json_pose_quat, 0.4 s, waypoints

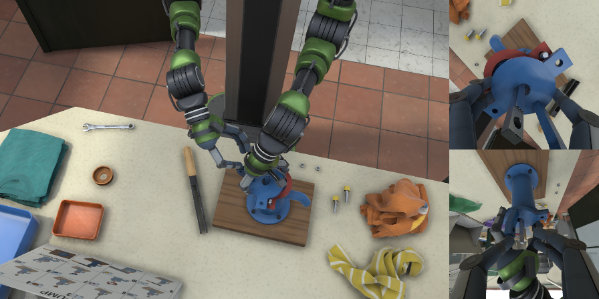R 540 23 281, 15 75 -64, -98 19 0, 30, tips 0 -24 145, 12 23 147, -12 23 146. L 563 92 205, -3 14 -99, 68 -72 -12, 87, tips 0 52 146, 12 -54 146, -12 -50 147. Camera 1038 64 1277, -45 -8 -89, -18 98 1
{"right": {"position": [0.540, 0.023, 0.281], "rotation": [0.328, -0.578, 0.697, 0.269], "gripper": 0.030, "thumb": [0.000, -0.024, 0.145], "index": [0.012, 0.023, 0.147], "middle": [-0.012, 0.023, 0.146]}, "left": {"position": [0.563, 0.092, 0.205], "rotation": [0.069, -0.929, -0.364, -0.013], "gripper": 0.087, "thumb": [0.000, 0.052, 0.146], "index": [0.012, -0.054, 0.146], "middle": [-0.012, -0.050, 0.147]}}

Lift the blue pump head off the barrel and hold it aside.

{"right": {"position": [0.541, 0.023, 0.279], "rotation": [0.327, -0.575, 0.700, 0.270], "thumb": [0.000, -0.025, 0.146]}, "left": {"rotation": [0.069, -0.929, -0.365, -0.013], "gripper": 0.068, "thumb": [0.000, 0.027, 0.143], "index": [0.012, -0.030, 0.146], "middle": [-0.012, -0.031, 0.146]}}
